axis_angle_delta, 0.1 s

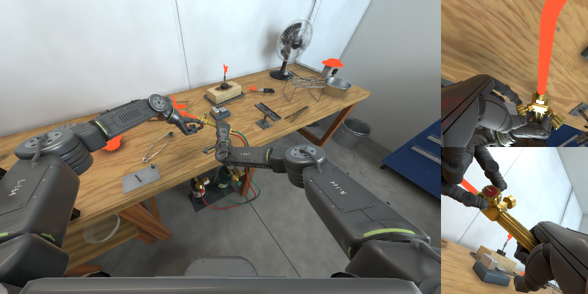R 700 18 870, 83 20 -52, 54 -10 83, 0, tips -8 21 100, 16 27 61, 8 28 52, -8 27 54, -16 25 52. L 639 88 925, 24 -96 -16, 15 -13 98, 5, tips 14 -29 105, 20 -56 106, 6 -38 53, -9 -36 47, -18 -35 43. Base. Head 0 49. Camera 134 1 1356, 66 0 -75, 0 -100 0

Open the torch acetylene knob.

right position: -0.1 0.0 0.1; rotation: 0.51 0.15 0.85 0.6; thumb: 0.0 0.0 0.0; index: 0.0 -0.1 -0.2; middle: 0.0 0.3 0.0; ring: -0.1 0.3 -0.4; little: 0.1 0.1 -0.2
left position: 0.1 0.1 0.1; rotation: -0.55 -0.77 0.33 0.4; gripper: 0.4; thumb: 0.0 0.0 0.0; index: 0.0 -0.1 0.1; middle: 0.0 0.0 0.0; ring: 0.0 0.1 -0.1; little: 0.0 0.0 0.0
base: 0.0 0.0 0.0
